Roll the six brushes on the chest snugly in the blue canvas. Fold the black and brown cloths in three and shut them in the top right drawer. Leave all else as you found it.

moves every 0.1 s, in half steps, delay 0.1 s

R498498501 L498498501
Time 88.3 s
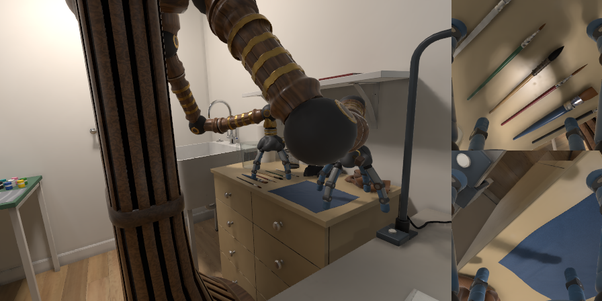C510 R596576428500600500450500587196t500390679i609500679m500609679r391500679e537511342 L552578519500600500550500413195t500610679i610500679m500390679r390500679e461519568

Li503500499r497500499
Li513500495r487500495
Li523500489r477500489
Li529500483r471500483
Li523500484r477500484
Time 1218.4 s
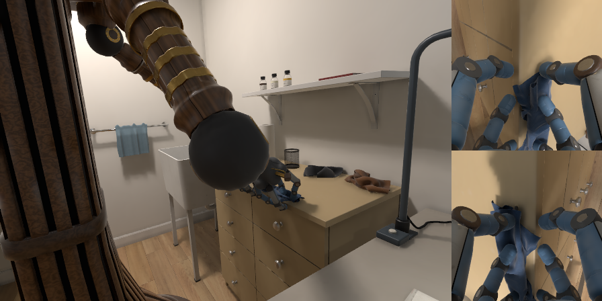C510 R548583447546585525413536534055t500463679i538500679m501538679r463500679e501513327 L526583485546584528514462591055t500537679i537500679m500463679r462499678e453486552

Ri501499500r496500501
Ri499500500m498501501 Lr500500501
Rt500501500i497500499m499499500r501500500
Rt500505499i493500498m499493498r507500498
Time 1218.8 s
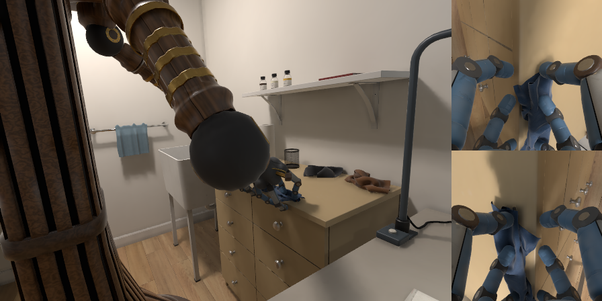C510 R548583447546585525414537534058t500462679i538500679m500539679r461500679e501513327 L526583485546584528514462591055t500537679i537500679m500463679r462500679e453486552

Rt500506498i492500497m500492497r508500497
Rm500491497r507500497
Rt500503499i494500498r505500499 Lr501499500
hold
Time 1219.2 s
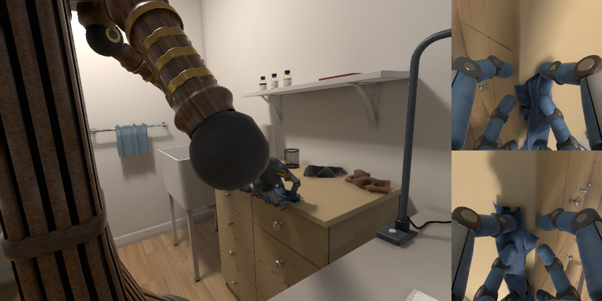C510 R548583447546585525413536534047t500468677i533501677m502534678r468500676e501513327 L526583485546584528514462591055t500537679i537500679m500463679r462500679e453486552

Rt500497502i502499501m498501501r497500502
hold
Ri502499501
hold
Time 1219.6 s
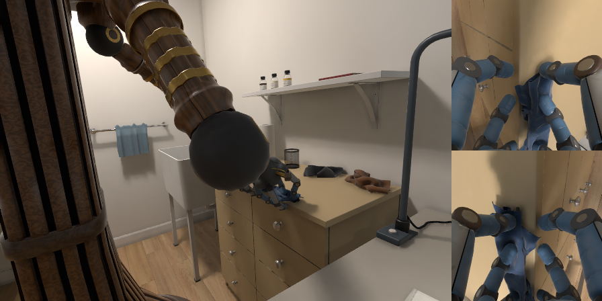C510 R548583447546585525413536534051t500465679i535501678m502535678r466499678e501513327 L526583485546584528514462591055t500537679i537500679m500463679r462500679e453486552

Rm498500500
hold
hold
hold
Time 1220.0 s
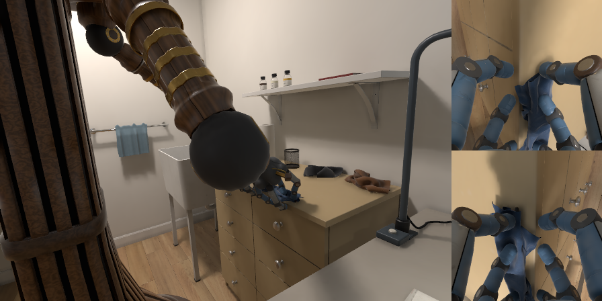C510 R548583447546585525413537534051t500465679i535501678m502536678r466500678e501513327 L526583485546584528514462591055t500537679i537500679m500463679r462500679e453486552

hold
hold
hold
hold
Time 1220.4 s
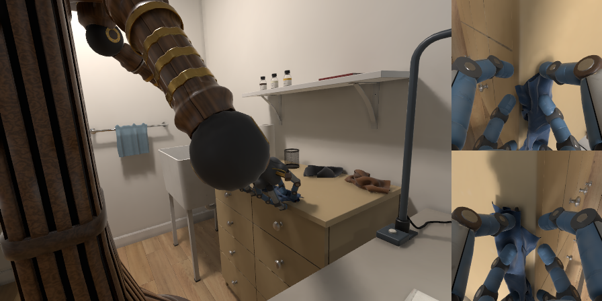C510 R548583447546585525413537534051t500465679i535501678m502536678r466500678e501513327 L526583485546584528514462591055t500537679i537500679m500463679r462500679e453486552

hold
Lr501499501
hold
Lr501498500
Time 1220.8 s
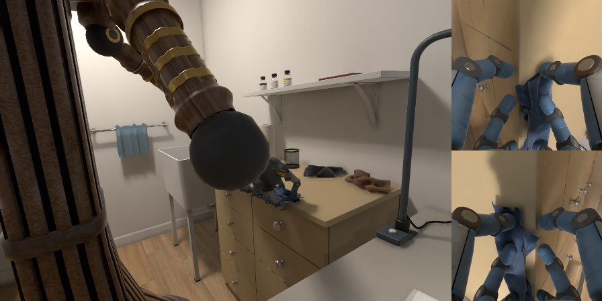C510 R548583447546585525413537534051t500465679i535501678m502536678r466500678e501513327 L526583485546584528514462591055t500537679i537500679m500463679r463501679e453486552

Lr501498500
hold
hold
hold
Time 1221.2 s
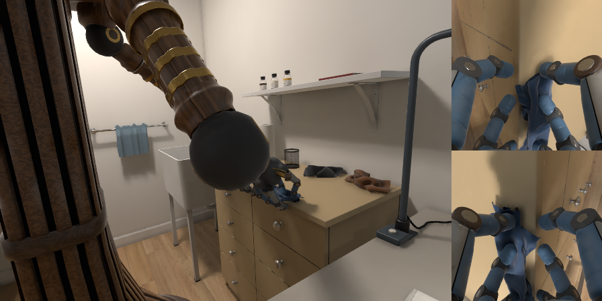C510 R548583447546585525413537534051t500465679i535501678m502536678r466500678e501513327 L526583485546584528513462591055t500537679i537500679m500463679r463500679e453486553

hold
Lr500498500
hold
hold
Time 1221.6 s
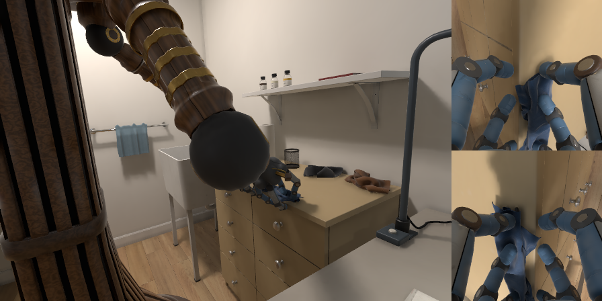C510 R548583447546585525413537534051t500465679i535501678m502536678r466500678e501513327 L526583485546584528513462591055t500537679i537500679m500463679r463500679e453486553

hold
hold
hold
hold
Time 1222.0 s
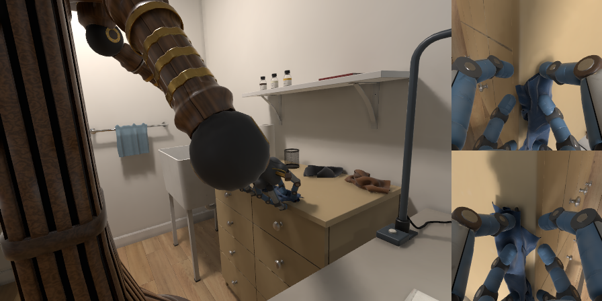C510 R548583447546585525413537534051t500465679i535501678m502536678r466500678e501513327 L526583485546584528513462591055t500537679i537500679m500463679r463500679e453486553

hold
hold
Lr500497500
Lr500497499
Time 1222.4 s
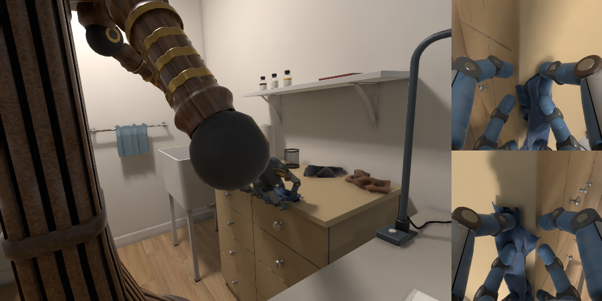C510 R548583447546585525413537534051t500465679i535501678m502536678r466500678e501513327 L526583485546584528513462591055t500537679i537500679m500463679r463500679e453486552

hold
hold
hold
R497496497505500491500 L495496496504500493500
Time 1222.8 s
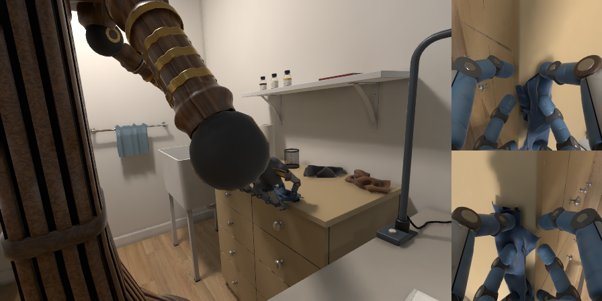C510 R548583447546585525414537534051t500465679i535501678m502536678r466500678e501513327 L526583485547584529513461591055t500537679i537500679m500463679r462499678e453486552

R491492495509498482500 L489492495508502486500r500499501
R487490494511498478500 L486490492509502482500e505504491
R485490494510498480500t500498500i502499501m499501500r497500501 L485490494509502482500r500501501
R488494497 L490494497r500502500
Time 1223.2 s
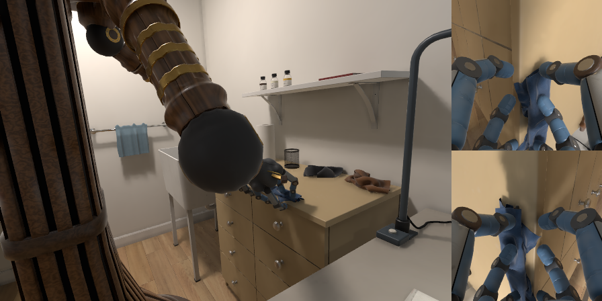C510 R546581446557576531419546536052t500465679i535500679m500536679r465500678e497512322 L525581484556576533510455589055t500537679i537500679m500463679r462498679e454487551

R494498498501500496500i502500500 L496498499503500497500
R498500501501500498500i501500500
hold
hold
